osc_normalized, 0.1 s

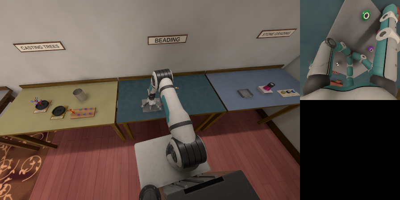R 621 -2 797, 0 0 -100, 91 -42 0, 9, tips 0 -12 131, 102 -33 138, 7 10 132, -8 10 132, -108 -35 133. Camera 14 169 1799, 56 -14 -81, -24 -97 0

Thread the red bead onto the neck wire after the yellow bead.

[-0.001, -0.004, 0.031, 0.000, 0.000, 0.000, 1.00, 0.000, 0.000, 0.000, 0.000, 0.000, 0.000, 0.000, 0.000, 0.000, 0.000, 0.000, 0.000, 0.000, 0.000, 0.000]
